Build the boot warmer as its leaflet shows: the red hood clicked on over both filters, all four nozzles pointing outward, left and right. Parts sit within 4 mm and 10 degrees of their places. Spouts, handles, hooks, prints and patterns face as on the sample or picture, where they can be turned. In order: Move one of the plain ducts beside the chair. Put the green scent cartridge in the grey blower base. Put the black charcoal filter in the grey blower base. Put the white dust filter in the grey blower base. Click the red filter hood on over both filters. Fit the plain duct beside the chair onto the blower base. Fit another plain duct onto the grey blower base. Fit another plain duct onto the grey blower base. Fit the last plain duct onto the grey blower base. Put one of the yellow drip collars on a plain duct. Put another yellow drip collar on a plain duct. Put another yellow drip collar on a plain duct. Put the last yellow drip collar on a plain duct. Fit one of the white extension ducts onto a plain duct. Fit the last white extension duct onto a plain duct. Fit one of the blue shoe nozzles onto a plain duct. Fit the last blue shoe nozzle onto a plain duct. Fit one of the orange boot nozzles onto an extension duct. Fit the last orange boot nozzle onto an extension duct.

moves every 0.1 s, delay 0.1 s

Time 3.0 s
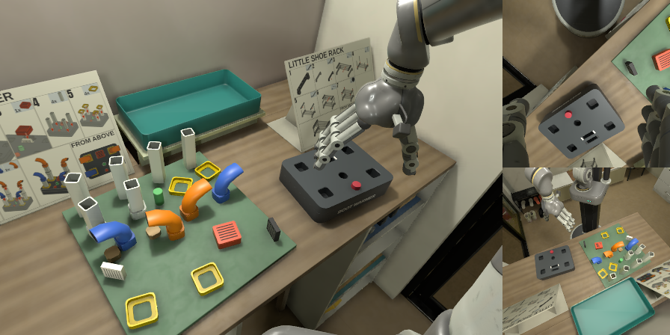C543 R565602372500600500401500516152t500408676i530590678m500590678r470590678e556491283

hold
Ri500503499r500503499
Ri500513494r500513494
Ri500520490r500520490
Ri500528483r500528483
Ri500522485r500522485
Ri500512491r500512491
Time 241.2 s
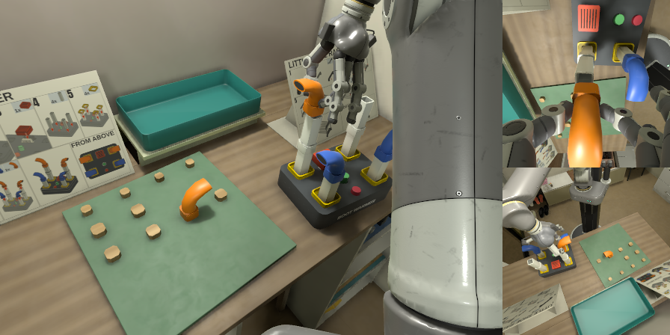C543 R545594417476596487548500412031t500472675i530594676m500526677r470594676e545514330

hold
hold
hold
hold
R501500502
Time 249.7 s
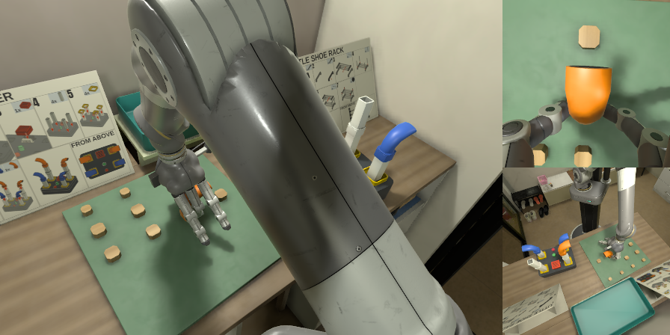C543 R471657384511599509564500424034t500470676i530623658m500528678r470625657e494522311

Rt500508498i500497502m500487496r500496503
Rt500513495i500494505m500478492r500493506
Rt500514495i500493505m500478492r500493506
Rt500516495i500494504m500477492r500494504
Ri500496503r500495504
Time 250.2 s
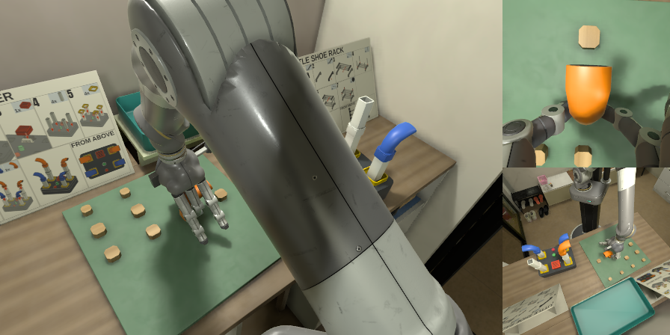C543 R471658384511599509564500424031t500472675i530610669m500526677r470613667e494522311

Ri500499500r500495503
Rr500493504
R500494500
R500483500t500514496i500503498r500494503
R500472500r500494503
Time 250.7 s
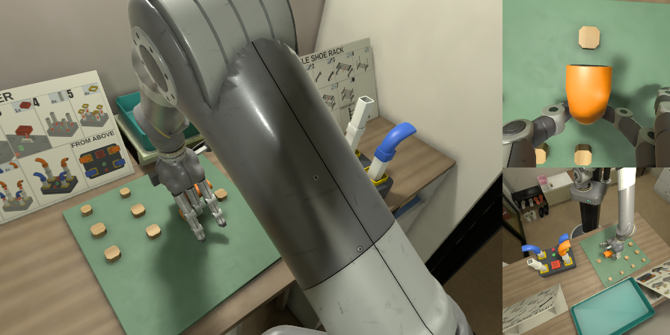C543 R471654384511599509565500424031t500472675i530603673m500526677r470604672e495521310

R501466499r500494503
R500460500r500494503
R500453500
R500448500t500515495r500496502
R500446500
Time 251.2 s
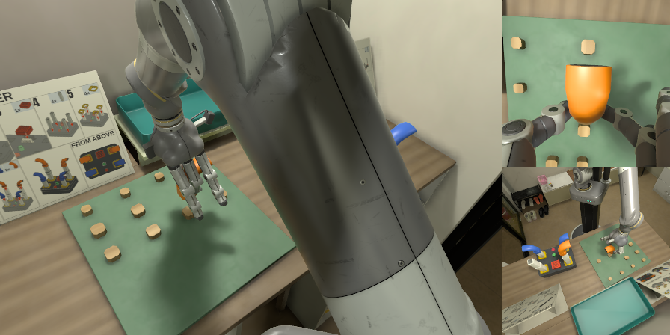C543 R471631384510599509565500424031t500472675i530604673m500526677r470597676e502511302

R501445501
R504446501
R510448504
R518450507
R526454511499501499500
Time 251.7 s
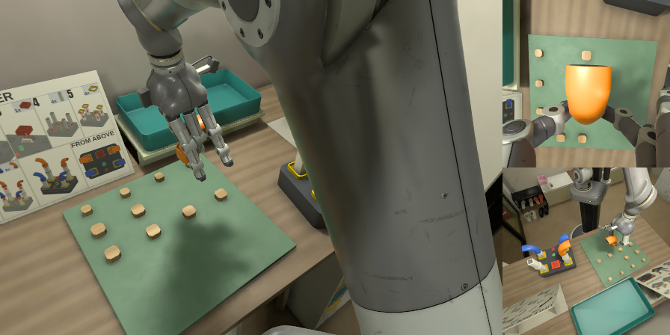C543 R476601386510599509564500424031t500472675i530605672m500526677r470595676e512502296

R532459513500502499500
R537463515500502499500
R540467516499502500500
R543470517500502500500
R545473518500502499500
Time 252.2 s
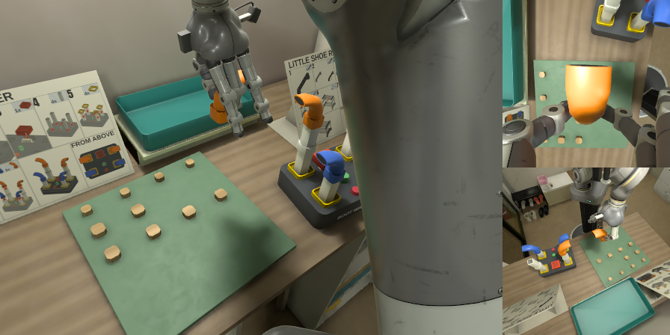C543 R496581395511599509562500421031t500472675i530605672m500526677r470595676e520499296

R545475517500502499500
R546477518500503499500
R547479519500503499500
R547481519500503499500
R548482519500503499500
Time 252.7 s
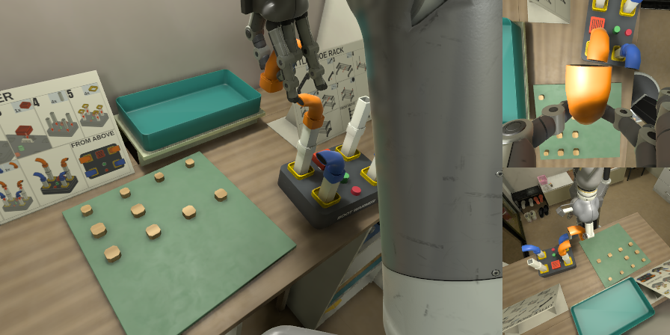C543 R521568406513599508558499418031t500472675i530605672m500526677r470595676e526500302

R548483519500503499500
R548483519500503499500
R548485519500503499500
R549486519
R550487519501502500500
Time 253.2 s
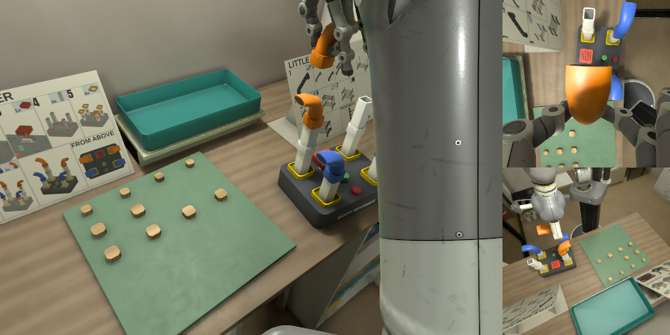C543 R548559417514599507554498416031t500472675i530605672m500526677r470595676e532505315

R550490519501503500500
R550493520501503499500
R550499520500502499500
R550506520500502499500
R543519517
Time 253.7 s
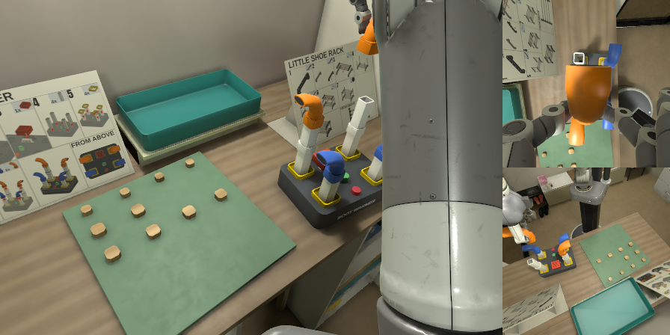C543 R575557429516599506550497413031t500472675i530605672m500526677r470595676e544517332

R529535511501501500500
R515546506
R504550502
R499549500
R498542500
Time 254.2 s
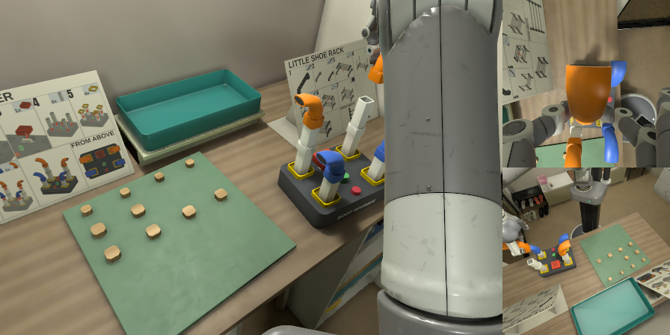C543 R584582433515599506549498413031t500472675i530605672m500526677r470595676e545519334

R498534499
R498528499
R499519500
hold
R500501499
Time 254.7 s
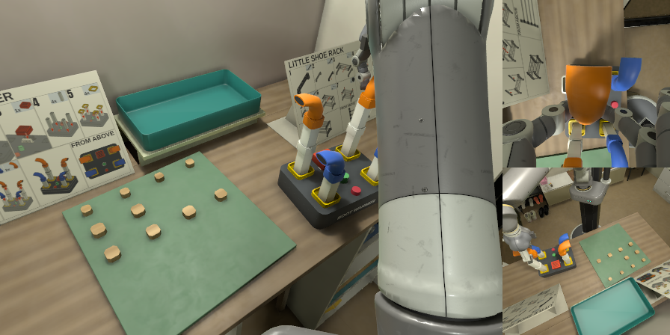C543 R584595433516599507549498413031t500472675i530605672m500526677r470595676e543519334

hold
hold
R500499502
R501500503
R502501504
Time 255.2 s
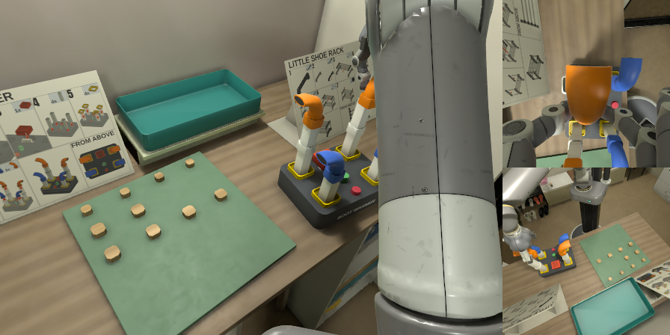C543 R584594433516599507549498413031t500472675i530605672m500526677r470595676e543519334

R502501505
R502500505501500499500
R502500505
R502500505
R502500505
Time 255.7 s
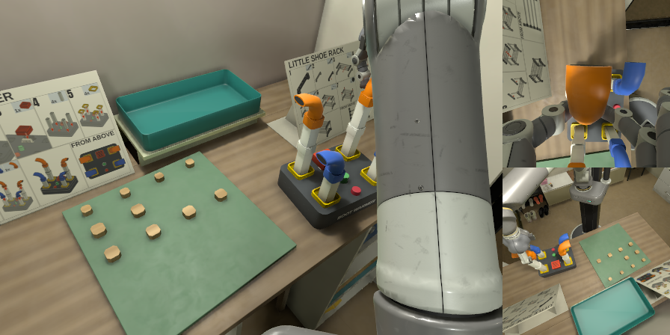C543 R585595436516598507549498413031t500472675i530605672m500526677r470595676e544522337

R502501505
R501501504501500500500
R501500504
R502500504
R502501505
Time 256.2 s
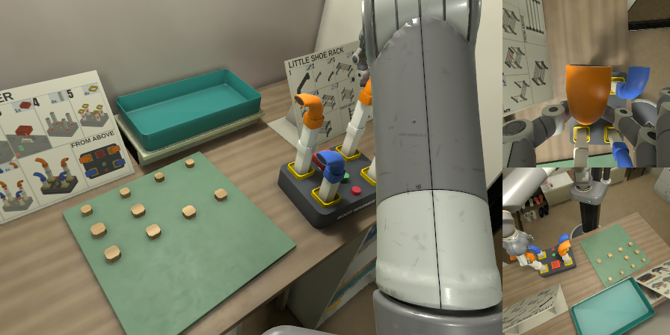C543 R585595439516598508549499413031t500472675i530605672m500526677r470595676e545524339

R502502504
R501503503
R500504501
R500505500
R500505499
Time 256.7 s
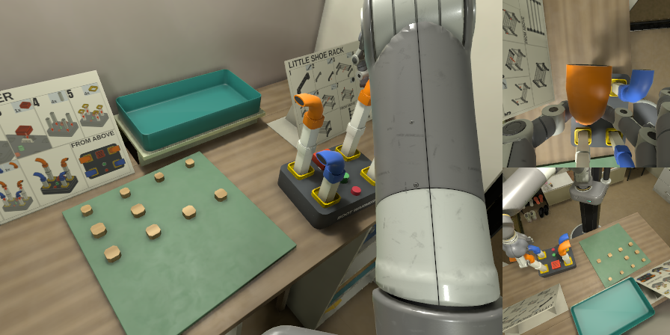C543 R586597440516598508549499413031t500472675i530605672m500526677r470595676e545525340

R500507500
R500509500
R500511500
R500513500
R501515501t500512497
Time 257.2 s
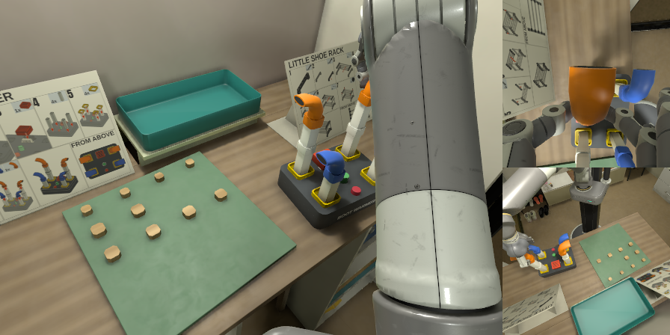C543 R586598440517598509549500413031t500474674i530605672m500527677r470595676e545525339

R501515501
R501501502500500500500
R500500502499500500500
Rt500514496m500477492
hold
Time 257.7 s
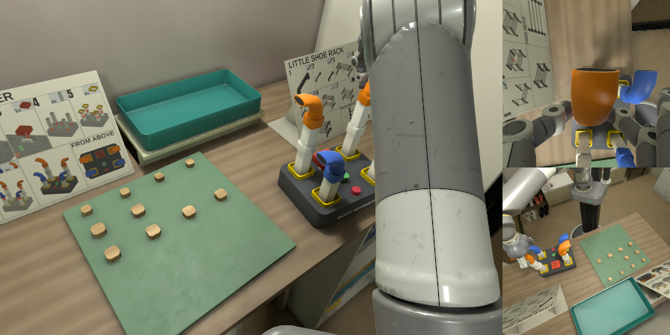C543 R586598440517598509549500413031t500472675i530605672m500527677r470595676e545525340

hold
hold
hold
R500496499
R500491498
R498492492497500500500
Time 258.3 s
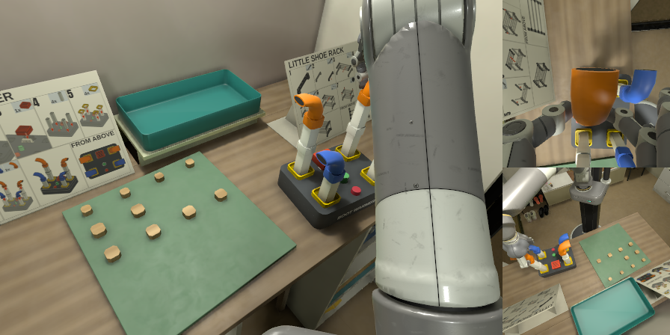C543 R586597440517598509549500413031t500472675i530605672m500527677r470595676e545525339

R495496485493499500500
R495499485492499500500
R496500488494500500500
R498500493
hold
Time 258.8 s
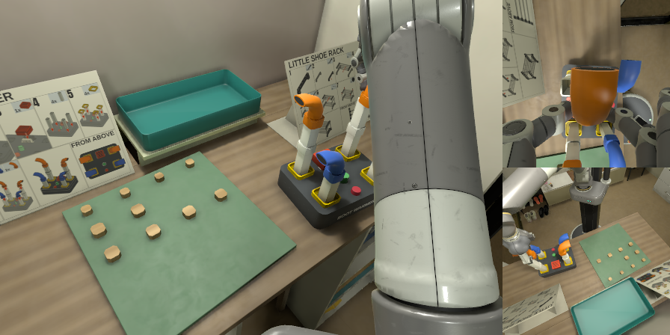C543 R584595433517599499549491413031t500472675i530605672m500527677r470595676e544524339

hold
hold
hold
R500500502499500500500
R501500504
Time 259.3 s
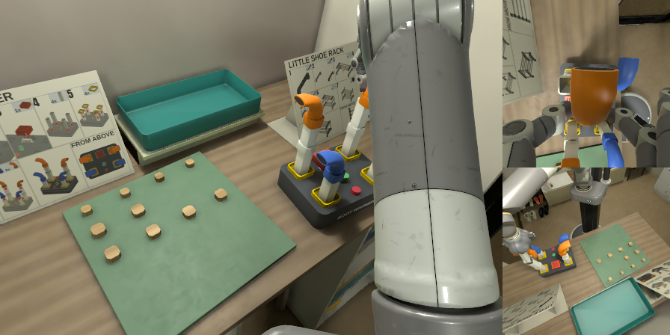C543 R584595433517599499549491413031t500472675i530605672m500527677r470595676e544525340

R502501506
R501500505
R501500505
R501500505
R502500506
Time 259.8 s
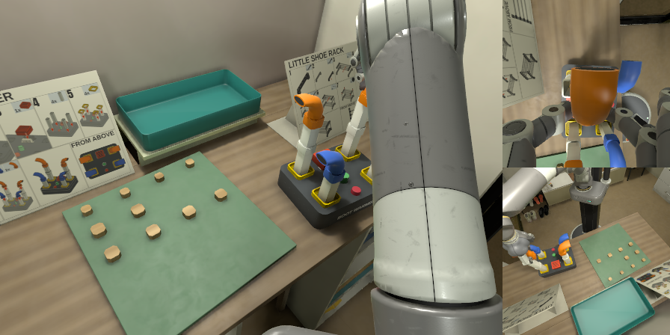C543 R584595436517599498549490414031t500472675i530605672m500527677r470595676e546529342

R502501505499500500500
R501501505t500516495m500478493
R501500506
R501500505
R502500505
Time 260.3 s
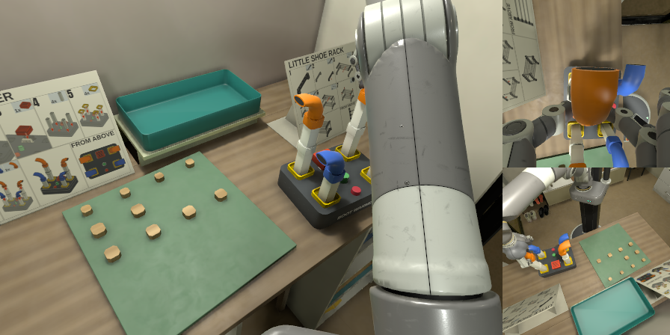C543 R585596439517599497549489414031t500473675i530605672m500527678r470595676e548534346

R501501505499500500500
R501501505
R502501505
R502501505
R501502504
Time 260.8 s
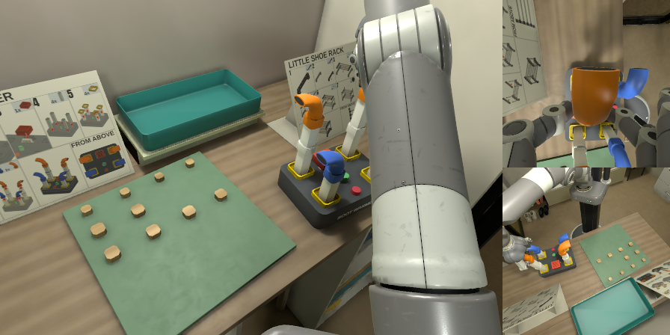C543 R586596442517598496549488414031t500473675i530605672m500527678r470595676e551540349

R501504503
R500504501
R500504500
R500505500
R500506500
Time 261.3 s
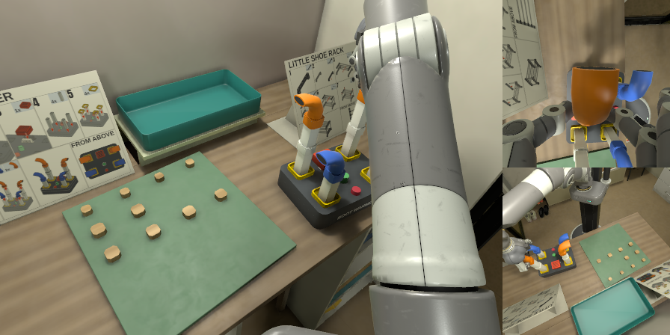C543 R586598443517598496549488414031t500473675i530605672m500527678r470595676e552541350

R500507499
R500507498
R499507497
R499507497
R499507497
